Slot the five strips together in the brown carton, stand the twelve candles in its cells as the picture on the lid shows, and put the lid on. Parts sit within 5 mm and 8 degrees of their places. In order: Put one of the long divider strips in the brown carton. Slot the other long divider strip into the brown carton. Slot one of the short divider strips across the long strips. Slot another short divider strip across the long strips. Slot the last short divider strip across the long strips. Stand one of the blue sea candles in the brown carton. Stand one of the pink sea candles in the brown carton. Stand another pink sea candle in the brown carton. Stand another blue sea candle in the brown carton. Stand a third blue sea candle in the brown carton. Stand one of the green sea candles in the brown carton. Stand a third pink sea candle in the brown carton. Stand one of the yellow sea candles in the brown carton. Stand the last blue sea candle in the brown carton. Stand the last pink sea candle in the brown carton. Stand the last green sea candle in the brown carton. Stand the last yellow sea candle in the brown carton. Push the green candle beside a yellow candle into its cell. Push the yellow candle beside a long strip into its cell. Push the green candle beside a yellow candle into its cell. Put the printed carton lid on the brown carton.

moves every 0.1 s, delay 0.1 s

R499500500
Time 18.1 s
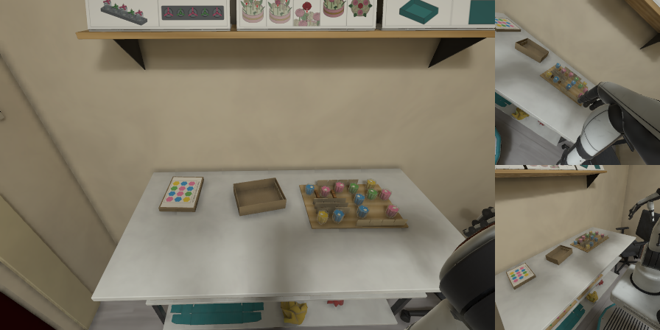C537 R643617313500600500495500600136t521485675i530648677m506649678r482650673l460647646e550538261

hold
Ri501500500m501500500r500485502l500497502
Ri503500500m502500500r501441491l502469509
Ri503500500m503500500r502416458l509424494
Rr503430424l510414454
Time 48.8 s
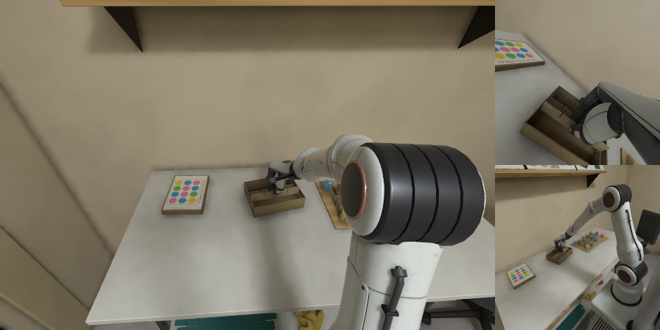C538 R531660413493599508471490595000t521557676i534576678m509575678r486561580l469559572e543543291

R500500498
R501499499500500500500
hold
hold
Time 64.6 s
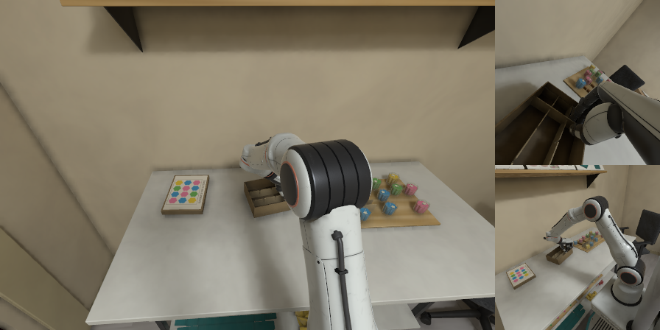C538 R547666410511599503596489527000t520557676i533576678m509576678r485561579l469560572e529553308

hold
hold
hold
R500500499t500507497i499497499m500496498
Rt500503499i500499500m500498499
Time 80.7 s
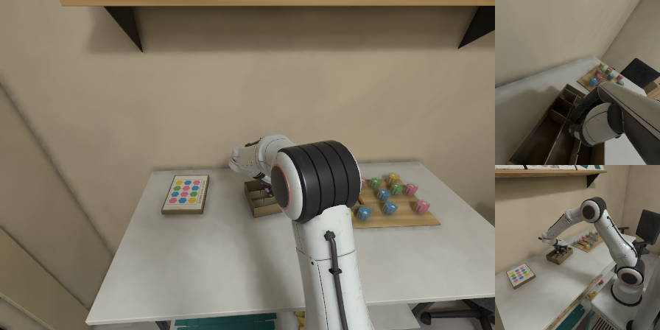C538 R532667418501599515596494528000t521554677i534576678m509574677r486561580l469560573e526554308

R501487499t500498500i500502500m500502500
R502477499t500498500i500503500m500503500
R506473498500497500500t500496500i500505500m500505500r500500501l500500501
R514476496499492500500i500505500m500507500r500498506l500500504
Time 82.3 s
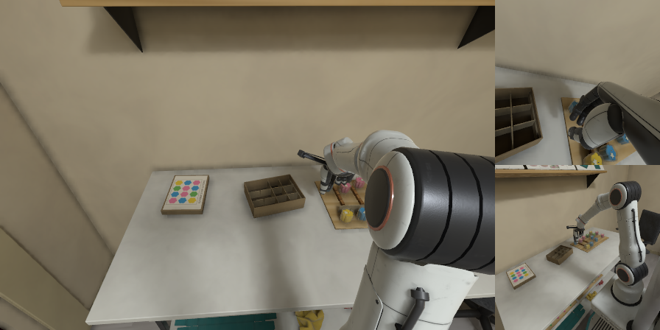C538 R582651409497600507550495586012t521549677i534583678m509583677r486557594l469556585e547541284

R525499495500491499500
R524500495500491499500
R524500495500490499500
R524500495500490499500
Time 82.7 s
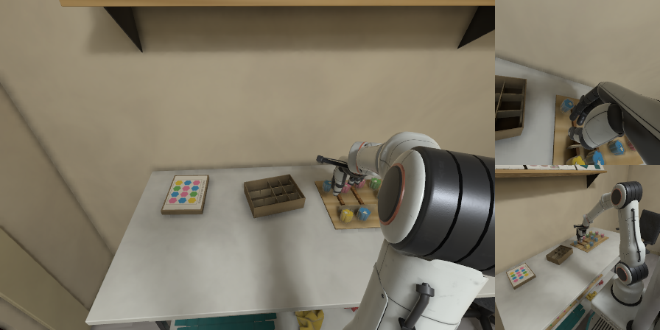C538 R592651407497600506537495593012t521549677i534583678m509583677r486557594l469556585e551542285

R526500494500489499500
R526500494500489498500
R528500494500489498500
R534501493500487499500
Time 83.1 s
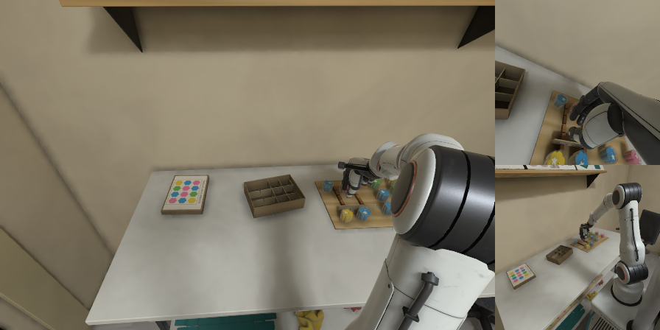C538 R604651405499600506521495598012t521549677i534583678m509583677r486557594l469556585e556544287

R539503492500485499500
R541506491500484498500
R541508491500485498500
R528512494500490499500
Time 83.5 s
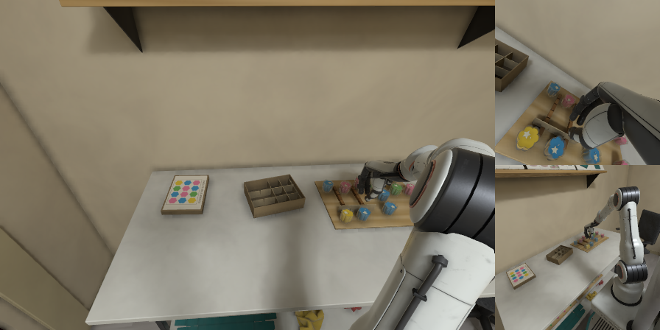C538 R622654401500600505497495600012t521549677i534583678m509583677r486557594l469556585e568549293

R511515497500496500500
R502511498
R500503499500500499500
hold
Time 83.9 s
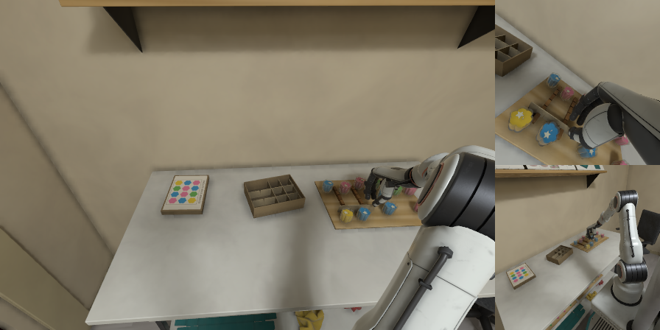C538 R625658401500600505493495600012t521549677i534583678m509583677r486557594l469556585e571551295

hold
hold
hold
R498499499
hold
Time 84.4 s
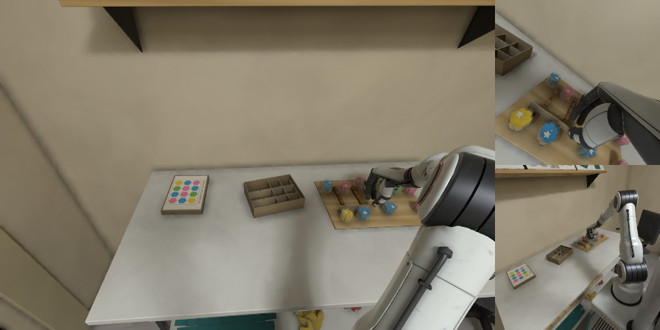C538 R625658401500600505493495600012t521549677i534583678m509583677r486557594l469556585e571551295

hold
R499499499
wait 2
R499504499
R499510499
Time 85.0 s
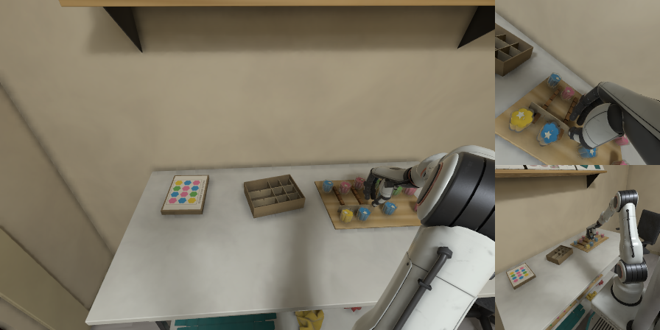C538 R625659401500600505493495600012t521549677i534583678m509583677r486557594l469556585e571551295

R500514499
R500513499
R499509499
R499505499
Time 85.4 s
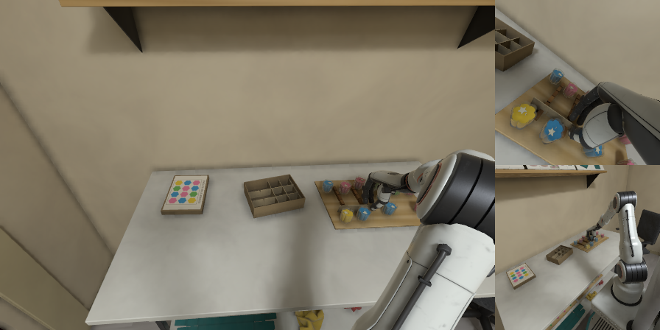C538 R625665400500600505493495600012t521549677i534583678m509583677r486557594l469556585e572553296

hold
hold
hold
R500500499t500505500i500496500m500496500
R500501499
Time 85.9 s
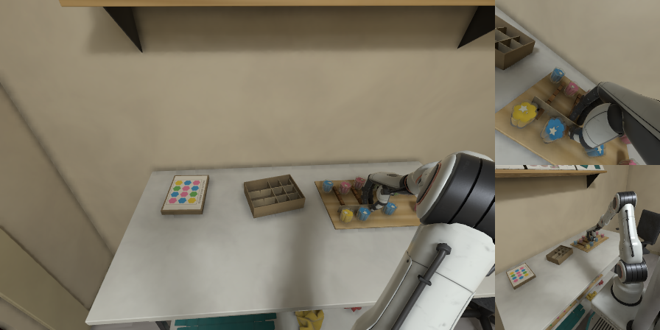C538 R625666400500600505493495600011t521550677i534582678m509582678r486557594l469556585e573553297

Rt500505500i500496500m500496500
Rt500505500i500496500m500496500
Rt500505500i500496500m500496500
R499497499t500505500i500495500m500496500
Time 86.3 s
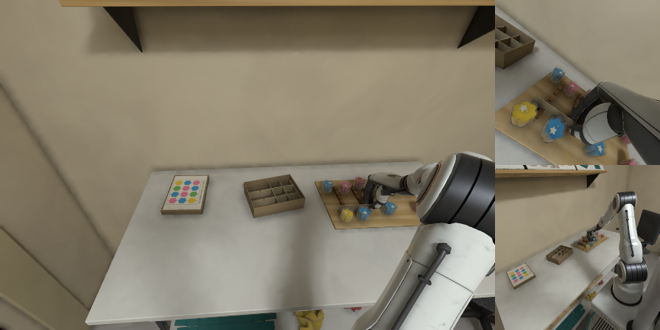C538 R625666400500600505493495600001t521556677i534578678m509578678r486557594l469556585e573553297

R499488499t500502499i500499500m500500499
R499478500t501506498i499498499m500499499r500500498l501500498
R499468500500501500500t501510496i498497498m500497498r500500496l501500496
R496465499500503500500t501510496i499496498m500496498r500500496
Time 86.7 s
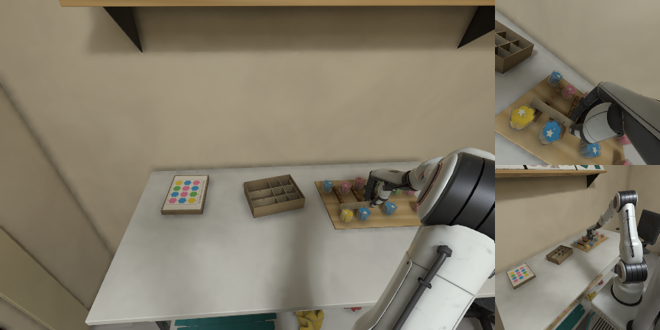C538 R625658401500600505494495600000t521557677i534577678m509577678r486557592l470556583e570551294

R484471499500507500500t501510497i499495498m500495498r500500496l501501496
R470479500500510500500r500500496l501501496
R458486501500512500500r500500496
R452489501500514500500r500501496l500501497
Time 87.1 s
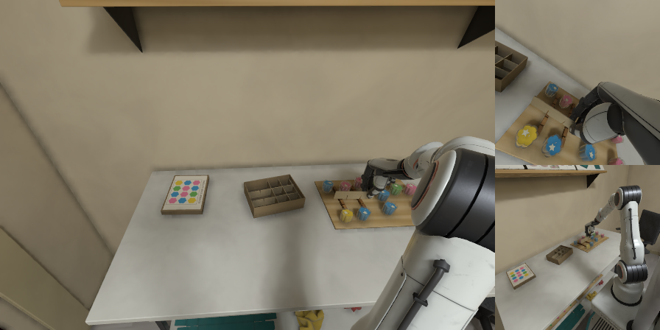C538 R613648401501600505508494600000t521558677i534576678m509577677r486557587l470557578e560544287

R456493501500513500500r500501496l500501497
R463495501500511500500
R466497500499511500500r499501496l500501497
R468497500499510500500
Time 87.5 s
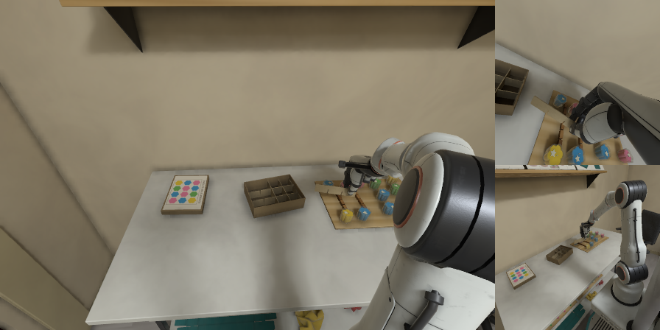C538 R596646401502600505527495596000t521558677i534577678m509577678r486558582l470558575e550541280

R470497501500509500500
R471497501500509501500r500502498l500501499
R471498500500510501500
R469499500500511500500
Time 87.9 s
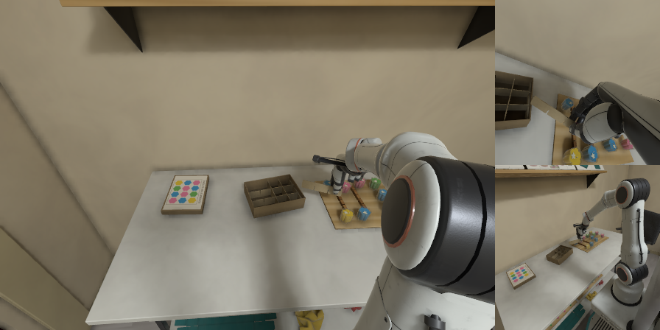C538 R585645402502600505539495592000t521558677i534577678m509577678r486559580l469559573e547540277

R468499501499511500500
R467498501499511500500
R460499501500513500500
R452500501500516500500
